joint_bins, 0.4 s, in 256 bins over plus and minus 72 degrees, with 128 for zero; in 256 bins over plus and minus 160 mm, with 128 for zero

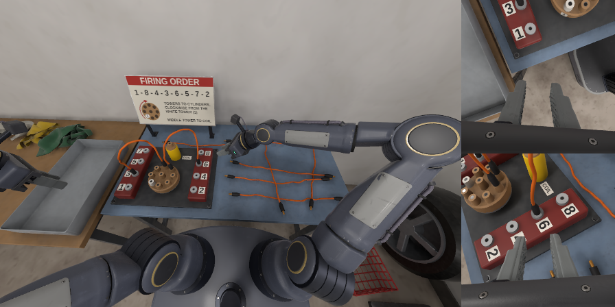R joints 18 38 53 111 -29 25 -18, 436 57 203, 18 69 -70, 91 -39 -14, 28. L joints -20 -28 -47 95 -29 88 -57, 217 499 312, 18 -9 -98, -43 -90 0, 28. Torso joints 495. Base. Head 3 53. Camera 45 4 701, 60 3 -80, 5 -100 0

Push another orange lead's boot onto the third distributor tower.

128 127 114 127 153 126 165 64 128 128 128 128 128 128 128 65 128 128 128 128 128 128
